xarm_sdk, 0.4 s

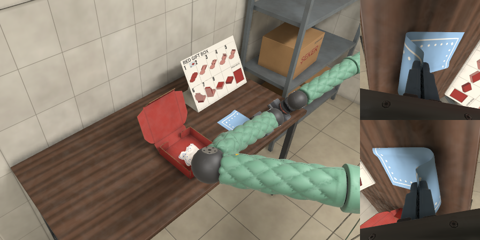R 705 -136 90, 55 18 -82, -83 5 -55, 2. L 710 -38 89, 53 -23 -82, 84 -4 55, 2. Base. Camera 147 1037 1214, 52 -52 -68, -71 -70 0
right.set_servo_cartesian([704.8, -135.9, 89.8, -146.0, 10.3, -86.4])
right.set_gripper_position(14)
left.set_servo_cartesian([710.3, -37.6, 89.0, 146.2, 9.6, 80.8])
left.set_gripper_position(15)
base.move(0.0, 0.0, 0.0)

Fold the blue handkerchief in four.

right.set_servo_cartesian([727.6, -137.5, 106.7, -160.9, 11.4, -89.2])
right.set_gripper_position(0)
left.set_servo_cartesian([733.4, -39.5, 106.5, 160.5, 11.2, 83.4])
left.set_gripper_position(0)
base.move(0.1, 0.0, 0.0)
